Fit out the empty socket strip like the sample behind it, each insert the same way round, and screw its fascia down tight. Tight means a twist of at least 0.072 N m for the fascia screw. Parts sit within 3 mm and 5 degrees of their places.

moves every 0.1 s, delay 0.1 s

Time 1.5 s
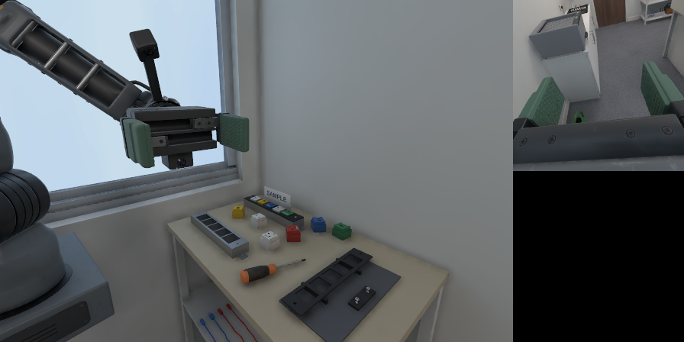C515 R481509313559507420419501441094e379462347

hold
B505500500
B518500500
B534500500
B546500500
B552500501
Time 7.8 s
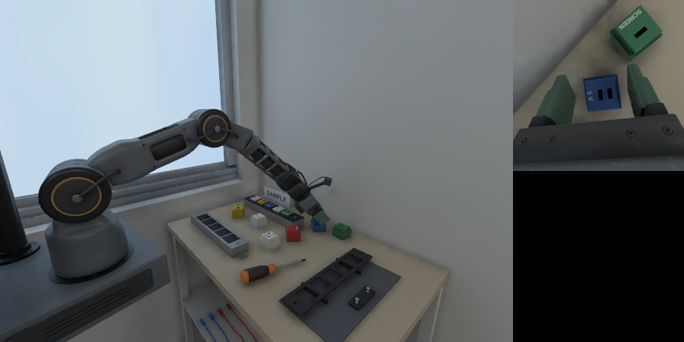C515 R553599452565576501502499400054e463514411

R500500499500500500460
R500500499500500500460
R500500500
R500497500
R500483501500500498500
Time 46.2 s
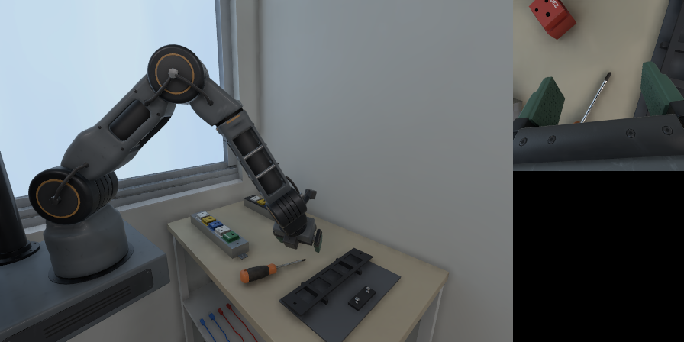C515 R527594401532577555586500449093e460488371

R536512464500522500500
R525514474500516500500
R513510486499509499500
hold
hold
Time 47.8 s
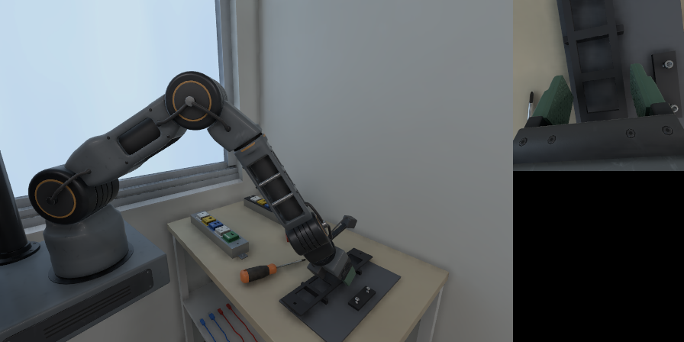C515 R545604385550577540563500422061e468499366

R500500500500500500460
R500498501500499500490
R496487505500497500490
R491476511500495500490
R479475525500488500500
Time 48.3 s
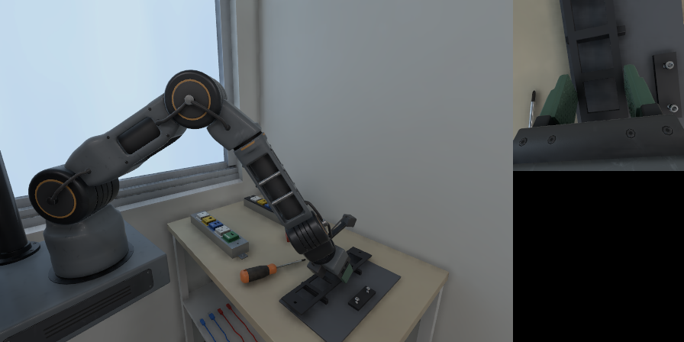C515 R543601387549577541565500424057e466495367

R468482538500481500500
R461487543500478500500
R458490543501477501500
R457492542501476501500
R456493541500476500500
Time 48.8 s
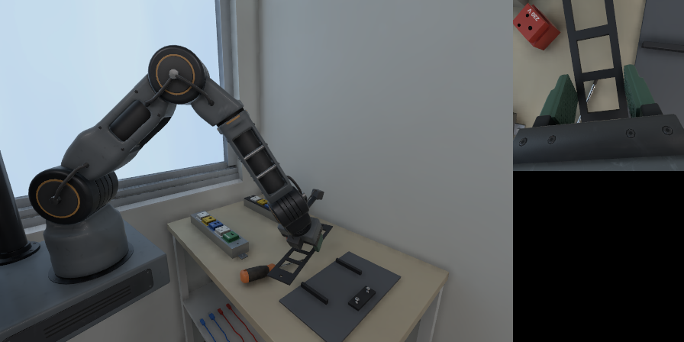C515 R527593404534577554585500447057e459487373

R454494540500476500500
R452495538500476500500
R451496536501476501500
R450497535501475501500
R449498533500475500500
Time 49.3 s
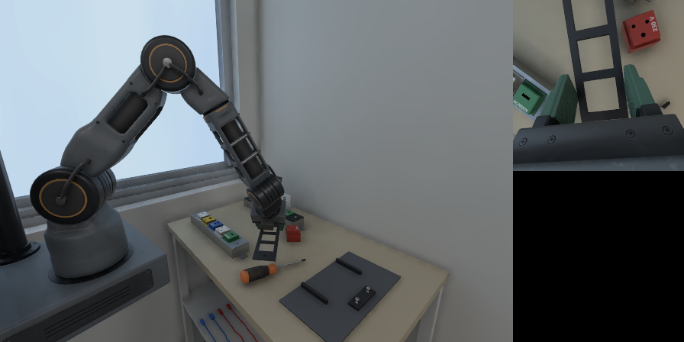C515 R499590426505577564600500493057e451481383

R448499532500475500500
R447500530500474501500
R447501528501474501500
R448504525501474500500
R450506523500476500500
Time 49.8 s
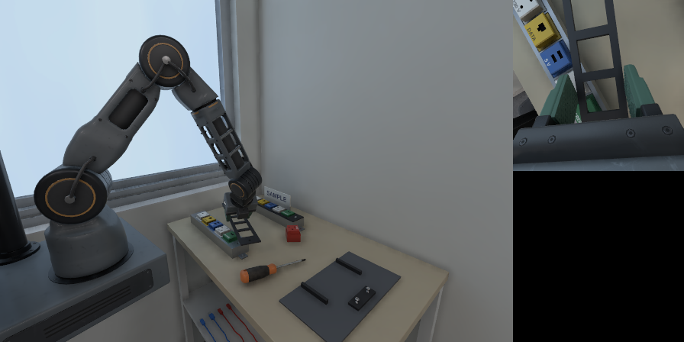C515 R471590441475577559592500539057e444479392

R459509517500480501500
R471511511500486501500
R486509505501493500500
R496505502
R500502500500500500500
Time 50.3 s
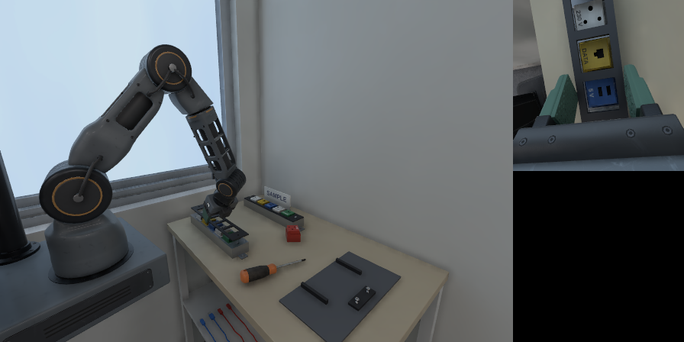C515 R455594448461577550579500562057e443481399

R500500500
hold
hold
hold
R500502500
R499504501
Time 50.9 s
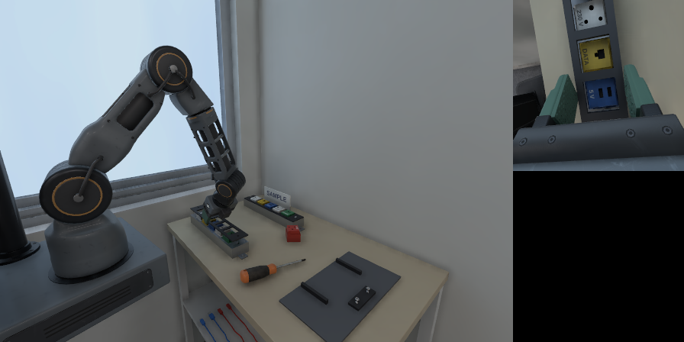C515 R455595448461577550579500562057e443481399

R499505501
R499505500
R500504500
R500504500
R500505500
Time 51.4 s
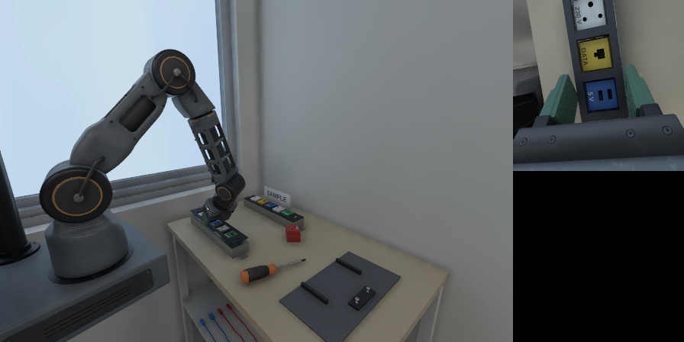C515 R454597448461577550579500562057e445483401

R500505500
R500504500
R500504500
R500503500
hold
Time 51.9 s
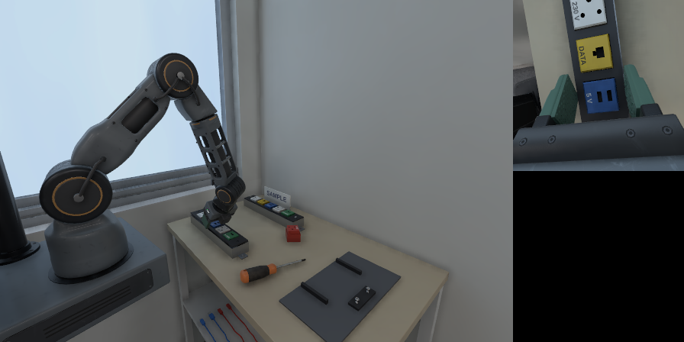C515 R454600448461577550579500562057e446484402

hold
R500499500500500500511
hold
R500498499
hold
R500498500
R501497500500501500500
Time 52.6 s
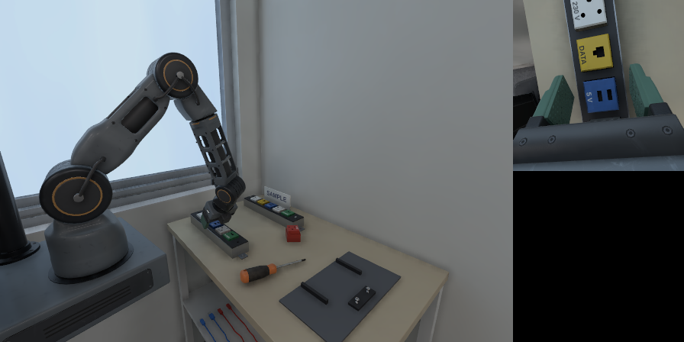C515 R454599448461577550579500562068e446484401

R507488498501505497500
R515480494501511493500
R524482489499519492500
R531490486497525492500
R536496483495527493500
